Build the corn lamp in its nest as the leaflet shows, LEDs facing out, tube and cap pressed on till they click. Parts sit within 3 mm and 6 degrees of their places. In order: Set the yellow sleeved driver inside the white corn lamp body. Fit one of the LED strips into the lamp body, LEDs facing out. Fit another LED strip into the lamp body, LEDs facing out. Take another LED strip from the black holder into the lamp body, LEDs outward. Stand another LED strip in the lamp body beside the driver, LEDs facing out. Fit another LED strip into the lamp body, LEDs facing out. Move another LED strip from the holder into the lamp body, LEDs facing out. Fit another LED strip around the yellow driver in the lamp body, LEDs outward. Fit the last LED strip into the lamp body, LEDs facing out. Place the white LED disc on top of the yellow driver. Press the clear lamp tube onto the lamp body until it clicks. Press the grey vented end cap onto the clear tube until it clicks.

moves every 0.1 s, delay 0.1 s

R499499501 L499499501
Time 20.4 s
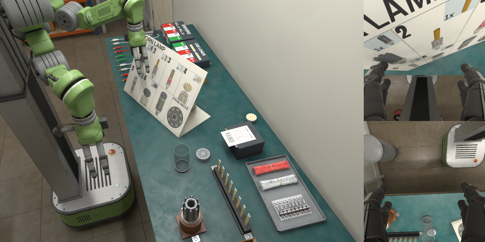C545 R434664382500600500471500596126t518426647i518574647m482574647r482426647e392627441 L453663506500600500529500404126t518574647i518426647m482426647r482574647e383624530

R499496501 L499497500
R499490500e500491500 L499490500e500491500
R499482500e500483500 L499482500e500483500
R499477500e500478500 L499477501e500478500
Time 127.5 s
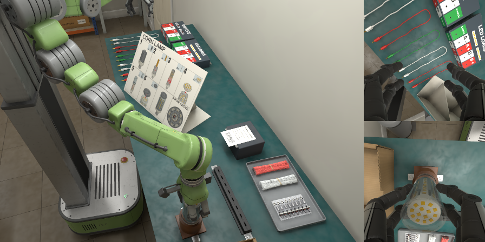C545 R506683348502600499463502593037t519473645i518527644m482526645r482474645e445623394 L446651595509599495597490479080t518548647i518452647m482452647r482548647e399615539

hold
R497520501
R497512502
R498505501
R498499501
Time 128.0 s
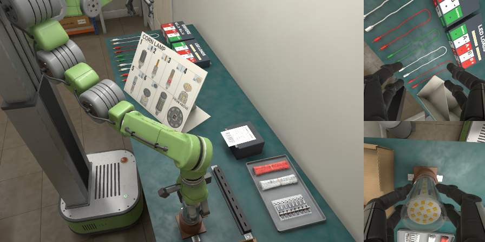C545 R505683348501600499463501593037t519473645i518527644m482526645r482473645e445623394 L447651595509599495597490479080t518548647i518452647m482452647r482548647e399615539

R497496502
R497494502
hold
hold
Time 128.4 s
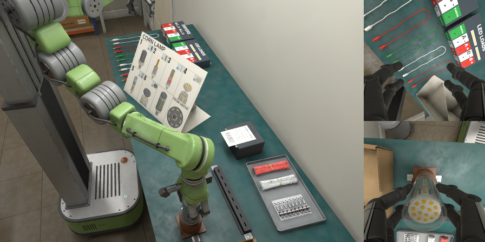C545 R505682348500600500462500593038t519473645i518527645m482527646r482474646e444623395 L448650594509600495597491479080t518548647i518452647m482452647r482548647e399615539

hold
hold
R499500500
R499502500
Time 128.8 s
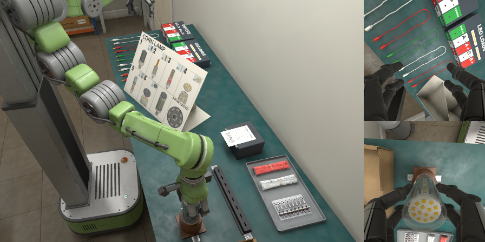C545 R505681348500600500463500593038t519473645i518527645m482527646r482474646e444623395 L448650594509600495597491479080t518548647i518452647m482452647r482548647e399615539

R499503500
R499502501t500520493i500470489m500470489r500529489
Rt500507499i500489498m500489498r500511498
Rt500499500i500500501m500500501r500500501
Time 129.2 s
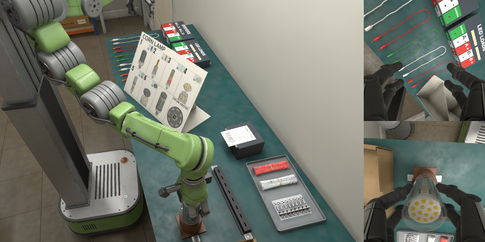C545 R505682348500600500463500593038t519473645i518528645m482527646r482473646e444623395 L448650594509600495597491479080t518548647i518452647m482452647r482548647e399615539

Rt500499500i500501500m500501500r500499500
Rt500499499i500501499m500501499r500499499
Rt500498499i500502499m500502499r500499499
R499501500t499495500i500505500m500506500r500494500
Rt499493501i500507501m500507501r500493501
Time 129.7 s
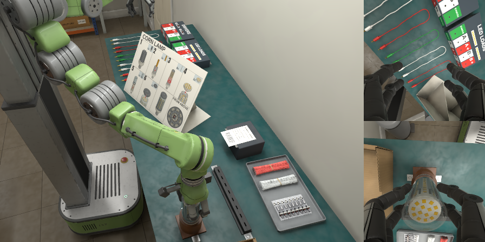C545 R505682348500600500463500593044t519470645i518530645m482530646r482471646e444623395 L448650594509600495597491479080t518548647i518452647m482452647r482548647e399615539

Rt499495501i500505501
hold
Rm500501500r500499500
hold
hold
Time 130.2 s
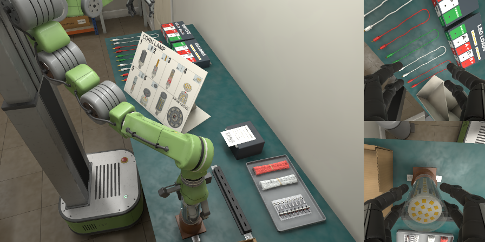C545 R505683348500600500463500593056t518464646i518536646m482536647r482464647e444623395 L448650594509600495597491479080t518548647i518452647m482452647r482548647e399615539

hold
hold
R498499501
hold
R499499501
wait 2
R499491500
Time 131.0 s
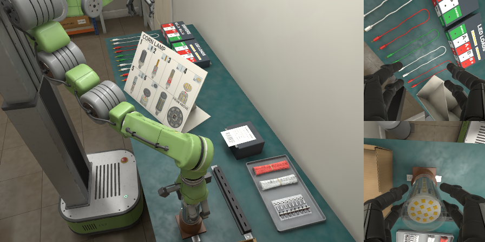C545 R505682348500600500463500593056t518464646i518536646m482536647r482464647e444623395 L448650594509600495597491479080t518548647i518452647m482452647r482548647e399615539

R499480500
R499466500
R499458503500501500500t500497500i500503500m500503500r500497500
R502456516500505500500t500494500i500506500m500506500r500494500
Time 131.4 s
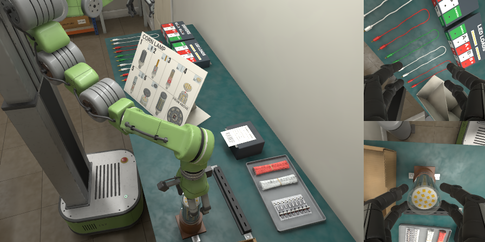C545 R505673348500600500463500593056t518464646i518536646m482536647r482464647e444621395 L448650594509600495597491479080t518548647i518452647m482452647r482548647e399615539

R505462531500510500500
R508485547500515500500
R510510558501519501500
R511524563501520501500
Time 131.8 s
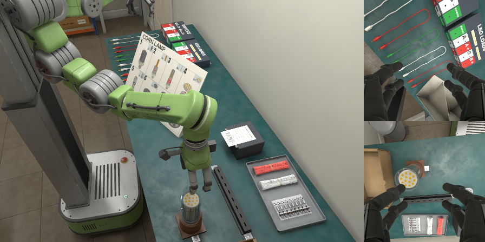C545 R508662363501600499478501598067t518458646i518541646m482542647r482458647e444618400 L448650594509600495597491479080t518548647i518452647m482452647r482548647e399615539

R511526562500520500500
R511526562500520500500e493517526
R510526562501521500500e496515524 Le500499500
R510526561501520500500
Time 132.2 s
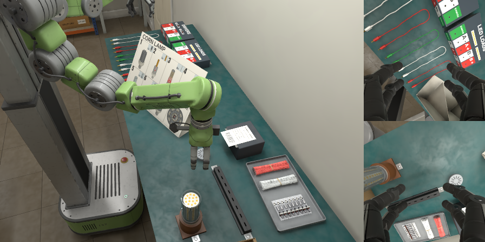C545 R513673389500600499508501600067t518458646i518542646m482542647r482458647e441626412 L448650594509600495597491479080t518548647i518452647m482452647r482548647e399615539

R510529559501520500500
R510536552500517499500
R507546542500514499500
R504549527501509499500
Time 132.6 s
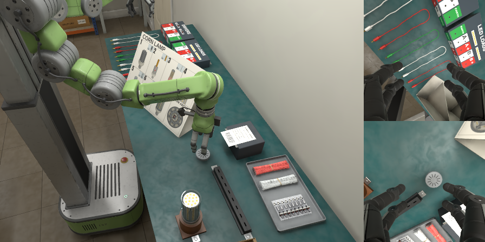C545 R517687412499600499533502594067t518458646i518542646m482542647r482458647e441633420 L448650594509600495597491479080t518548647i518452647m482452647r482548647e399615539

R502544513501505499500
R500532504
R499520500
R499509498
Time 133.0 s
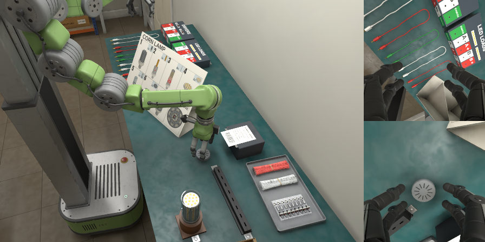C545 R518703418499600499540501592067t518458646i518542646m482542647r482458647e441638423 L448650594509600495597491479080t518548647i518452647m482452647r482548647e399615539

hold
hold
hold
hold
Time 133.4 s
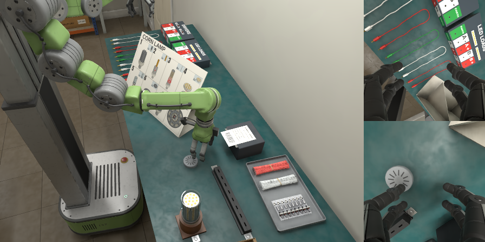C545 R518705418500600499539501592067t518458646i518542646m482542647r482458647e441638423 L448650594509600495597490479080t518548647i518452647m482452647r482548647e399615539

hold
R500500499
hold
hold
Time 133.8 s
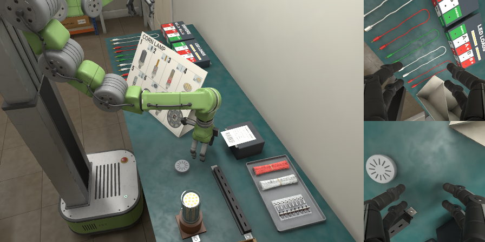C545 R518705417500600499539501592067t518458646i518542646m482542647r482458647e441638423 L448650594509600495597491479080t518548647i518452647m482452647r482548647e399615539

hold
R495494497e497495499
R488490492
R475492481
R462498473
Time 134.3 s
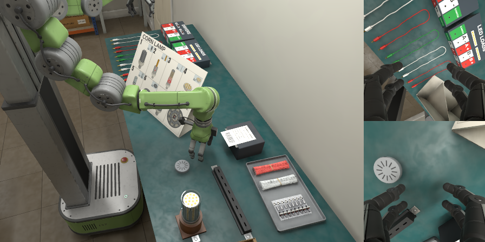C545 R515703415500600499539501592067t518458646i518542646m482542647r482458647e439637422 L448650595509600495597491479080t518548647i518452647m482452647r482548647e399614539

R459499470501501500500
R464500474
R476504483
R488509492
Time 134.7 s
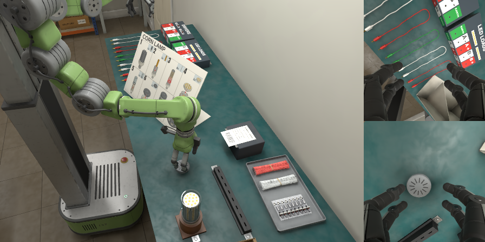C545 R500702404500600501540499592067t518458646i518542646m482542647r482458647e426641421 L447650594509600495597490479080t518548647i518452647m482452647r482548647e399614539

R496507497
hold
hold
R499499500
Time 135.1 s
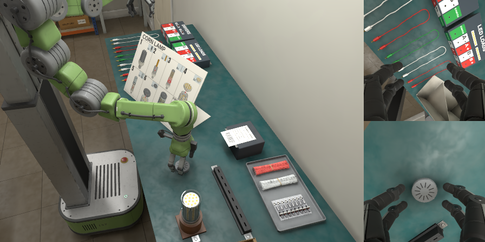C545 R498705403500600500540500592067t518458646i518542646m482542647r482458647e423642421 L448651594509600495597491479080t518548647i518452647m482452647r482548647e399614539

R499500500t500503500i500497500m500497500r500503500
R499506500t500505500i500493500m500493500r500507500
R500512500t500518497i500474495m500474495r500526495
R500515500t500503500i500497500m500497500r500503500
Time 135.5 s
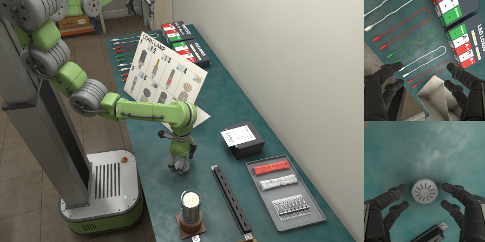C545 R498707403500600500540500592059t518462646i518537646m482538647r482463647e423642421 L448650594509600495597490479080t518548647i518452647m482452647r482548647e399614539

R499513500t500504501i500498501m500498501r500502501
R499508500t500502502i500503502m500503502r500497502
Rt500504501i500501501m500501501r500499501
Rt500505500
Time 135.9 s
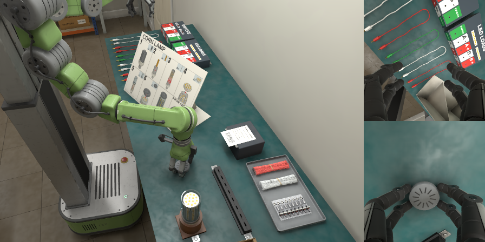C545 R498711403500600500540500592045t518470647i518531647m482531647r482469647e424642421 L448650594509600495597491479080t518548647i518452647m482452647r482548647e399614539

Rt500514496i500480495m500480495r500520495
R499499500t500531487i500455479m500456479r500544479
Rt500543474i500441459m500441459r500557460
Rt500541476i500444462m500444462r500554463
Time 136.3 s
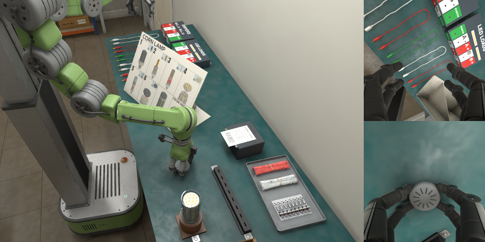C545 R498711403500600500540500592038t519474646i518528646m482528646r482474646e424643421 L448650594509600495597491479080t518548647i518452647m482452647r482548647e399614539

R499498500t499535482i500451471m500451471r500547472
R499492499t499530486i500455477m500455477r500542479
R499483499t499532485i500453474m500453474r500544476
R499467500t499536481i500448468m500448468r500549470
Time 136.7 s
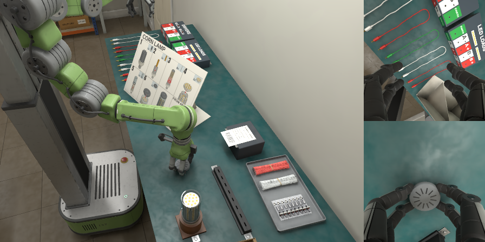C545 R498709403500600500540500592037t520475645i518528646m482527646r482474645e423642421 L448650594509600495597491479080t518548647i518452647m482452647r482548647e399614539

R500453499t498539478i500444463m500444463r500553465
R500443496t498541476i500443460m500443460r500555462
R500441490
R502445477
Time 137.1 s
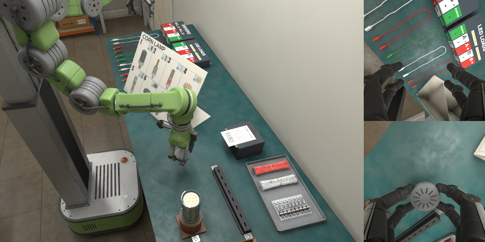C545 R498689402501600500540500592036t519475645i518528646m482527646r482475645e424639421 L448650594509600495597491479080t518548647i518452647m482452647r482548647e399614539

R504452463
R505463451
R506473444
R506478441t499539478i500445463m501445463r501552465
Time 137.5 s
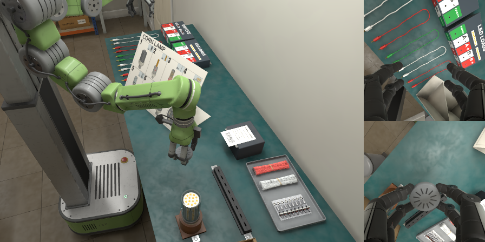C545 R500671386500600501540499592036t519475645i518528646m482527646r482475645e431631415 L448650595509600495597490479080t518548647i518452647m482452647r482548647e399614539

R506480441499500500500t499534483i501450471m501450471r501546473
R506480442t499536482i501448469m501448469r501548471
R505482445t499539477i501444462m501444462r501553465
R504489453t499541476i501443459m501443460r501554462
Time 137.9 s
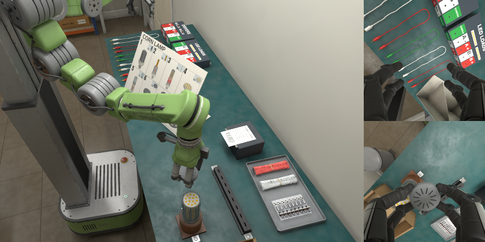C545 R503663361500600501540499592037t519475645i518528646m482527646r482475645e440623403 L448650594509600495597490479080t518548647i518452647m482452647r482548647e399614539

R503500463i501443459m501443460r501554462
R501508479i501443459m501443460r501554462
R500510493i501443459m501443460r501554462
R499507500t498539478i501445463m501445463r501552466
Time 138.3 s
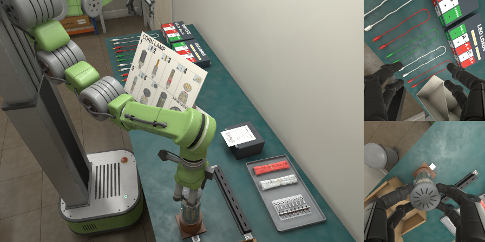C545 R505664348500600501540500592036t520475645i518528645m482527646r482475645e446618394 L448650594509600495597491479080t518548647i518452647m482452647r482548647e399614539

Rt498534483i501450471m501450471r501546474
Rt498529487i501455477m501455477r501541479
Ri501455477m501455477r501541479
Rt499534483i501450471m501450471r501547474
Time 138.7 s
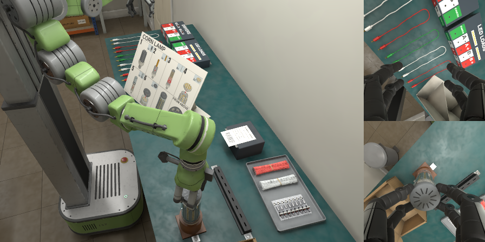C545 R505665348500600500540500592037t519475645i518528646m482528646r482474645e445619394 L448650594509600495597491479080t518548647i518452647m482452647r482548647e399614539

Rt499538479i501446465m501446465r501551468
R499500501t499541476i501443459m501443459r501555462
Ri501443459m501443460r501554462
R498499502t499537481i501447467m501447467r501550470
Rt499531485i501453474m501454475r501543477
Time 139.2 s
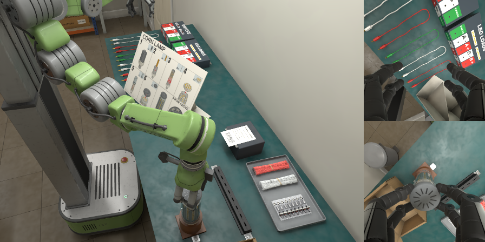C545 R505665348500600500540500592036t519475645i518528645m482527646r482475645e445620394 L448650594509600495597491479080t518548647i518452647m482452647r482548647e399614539

Rt499530487i502455477m502455477r502541479
Ri502455477m502455477r502542479
R499502500t498536482i501448468m501448469r501549471
R499506499t498540478i501444462m501444463r501553465
R499508499t499541476i501443459m501443460r501555462
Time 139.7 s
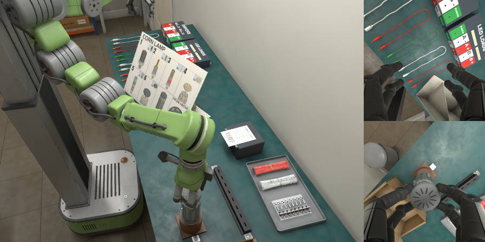C545 R505666348500600500540500592037t519475645i518528646m482527646r482474645e445620394 L448650594509600495597491479080t518548647i518452647m482452647r482548647e399614539

R499508499t499537481i502447467m502447467r502550470
R499509500t499531485i502453475m502454475r502543477
R499508500t498530486i502455476m502455477r502541479
R499508501i502455476m502455477r502542479
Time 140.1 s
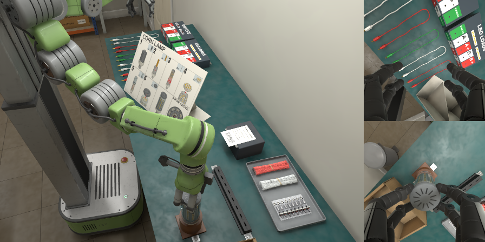C545 R505670348500600500540500592037t519475645i518528646m482527646r482474645e445622394 L448650594509600495597491479080t518548647i518452647m482452647r482548647e399614539

R498510501t499534483i502450471m502450471r502547473
R498511501t499538480i502446466m502446466r502551468
Rt499541476i502443460m502443460r502555462
Rr500555461
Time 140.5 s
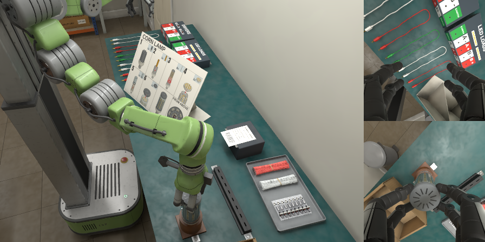C545 R505670348501600499540500592037t519475645i518527645m482527646r482474645e445622394 L447651595509599495597490479080t518548647i518452647m482452647r482548647e399614539

R498511500i500443461
hold
hold
R497515500
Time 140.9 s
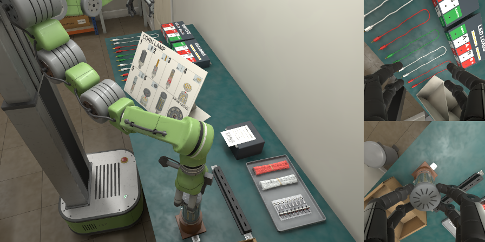C545 R505670348501600499540500592036t519475645i518528645m482527645r482475645e445622394 L447651595509599495597490479080t518548647i518452647m482452647r482548647e399614539

R498518500
hold
hold
R497518500
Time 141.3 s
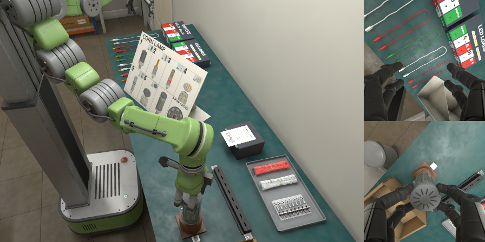C545 R505670348501600499540500592036t519475645i518528645m482527645r482475645e445622394 L447651595509599495597490479080t518548647i518452647m482452647r482548647e399614539

hold
hold
R497511500
R497506501
R498502500
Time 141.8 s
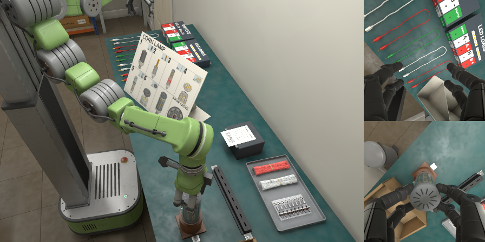C545 R505670348501600500540500592036t519475645i518527645m482527645r482475645e445622394 L447651595509599495597490479080t518548647i518452647m482452647r482548647e399614539

R499498500
R498496500
R498494500
hold
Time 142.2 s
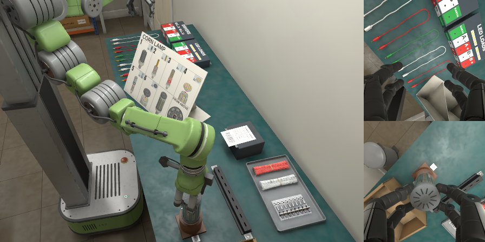C545 R505670348500600500540500592036t519475645i518527645m482527645r482475645e445622394 L448650594509600495597491479080t518548647i518452647m482452647r482548647e399614539

hold
hold
hold
R499499501
R499501501
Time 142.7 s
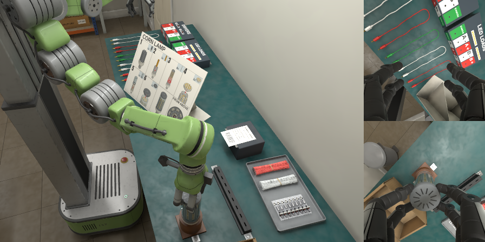C545 R505669348500600500540500592036t519475645i518527645m482527645r482475645e445621394 L448650594509600495597491479080t518548647i518452647m482452647r482548647e399614539

R499502501
R499502500t499532485i500453475m500453474r500545475
Rt500512496i500482495m500481495r500518495
Rt500499500i500500501m500500501r500500501
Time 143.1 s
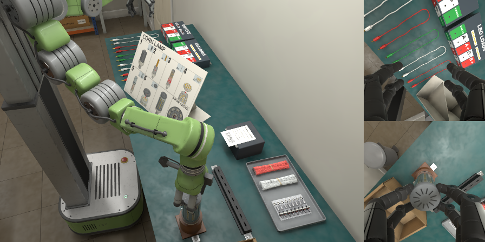C545 R505670348500600500540500592037t519475645i518528645m482528646r482475645e445622394 L448650594509600495597491479080t518548647i518452647m482452647r482548647e399614539

R498500501t500499500i500501500m500501500r500499500
Rt500499500i500501500m500501500
Rt500499499i500501499m500501499r500499499
Rt499495500i500504500m500505500r500494500
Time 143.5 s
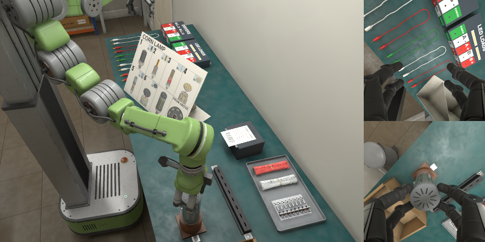C545 R505670348500600500540500592042t520472645i518531646m482530646r482472646e445622394 L448650594509600495597491479080t518548647i518452647m482452647r482548647e399614539

Rt499492501i500506500m500506500r500492500
Ri500506501r500492501
Ri500503501r500496501
Rr500499501
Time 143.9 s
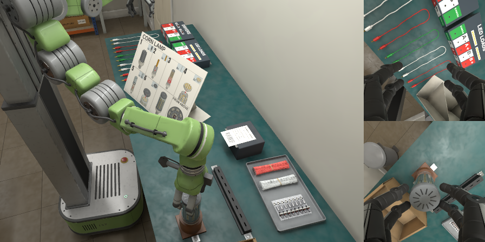C545 R505670348500600500540500592056t519464646i518537646m482536646r482464646e445622394 L448650594509600495597491479080t518548647i518452647m482452647r482548647e399614539

Ri500499500
Rt500500501
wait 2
R499492500
R497484501t500497500i500503500m500502500r500497500
R488474503t500492500i500508500m500508501r500492500
R476470507t500486500i500514500m500513501r500487500
